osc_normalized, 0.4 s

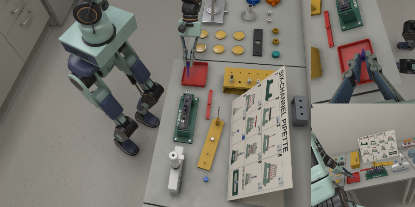R 371 148 93, 18 -46 -87, -93 -37 0, 12. Base. Camera 808 -535 1079, -38 37 -85, 83 55 -13

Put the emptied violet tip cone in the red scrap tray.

[0.001, 0.003, -0.109, 0.000, 0.000, 0.000, 0.88, 0.000, 0.000, 0.000]
